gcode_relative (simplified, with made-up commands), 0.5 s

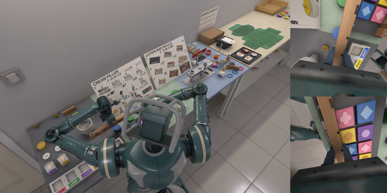R 310 -25 48, 1 0 -100, 87 50 1, 25. L 339 229 111, 0 0 -100, -87 -50 0, 25. Base. Camera -335 57 1056, 68 -6 -73, -14 -99 -5

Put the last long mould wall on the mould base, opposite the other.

T1 G91 G1 X-0.4 Y-0.7 Z-2.4 A0.0 B0.0 C0.0 S34.6
T2 G91 G1 X0.0 Y0.0 Z0.0 A0.0 B0.0 C0.0 S0.0
